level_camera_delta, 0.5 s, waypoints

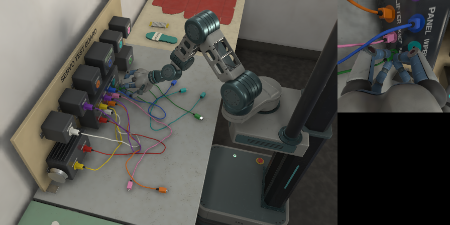R -199 1053 1060, -85 50 19, -13 -53 84, 13, tips 0 -22 156, 10 0 151, 0 9 151, -18 0 154. Base. Camera 1932, 1 76 65, 100 -1 0

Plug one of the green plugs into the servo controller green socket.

R495500502500500500487t500526485i475500481m500476481r535500475 B500500500
